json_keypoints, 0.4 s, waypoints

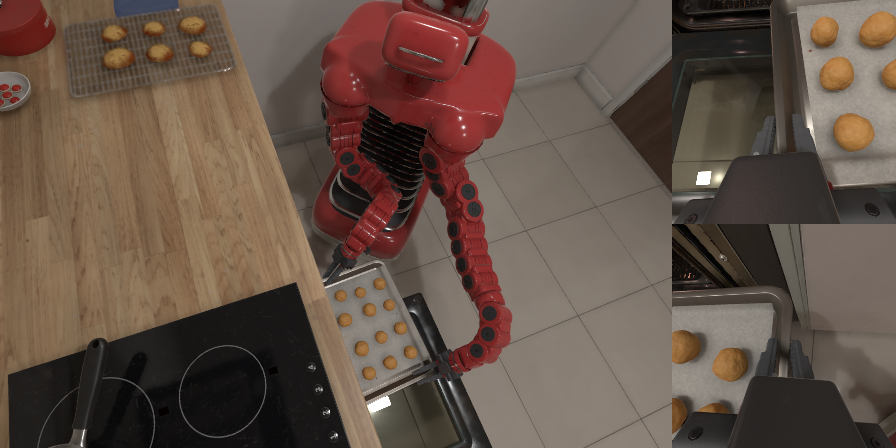R 533 -1 96, 57 -23 -79, -65 -71 -27, 15. L 697 401 94, 49 -46 -74, -67 -74 1, 20. Camera 933 91 1382, -42 -11 -90, -42 90 9
{"right": {"points": [464.6, 26.7, 190.8, 544.7, 12.0, 100.9, 521.6, -13.2, 91.4]}, "left": {"points": [638.2, 456.0, 183.3, 683.2, 386.3, 94.2, 710.2, 415.9, 93.7]}}

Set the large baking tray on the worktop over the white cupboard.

{"right": {"points": [442.3, 38.5, 208.0, 516.4, 15.8, 115.8, 502.8, 1.6, 110.6]}, "left": {"points": [627.8, 459.3, 200.5, 678.6, 395.8, 111.7, 692.6, 410.2, 111.7]}}
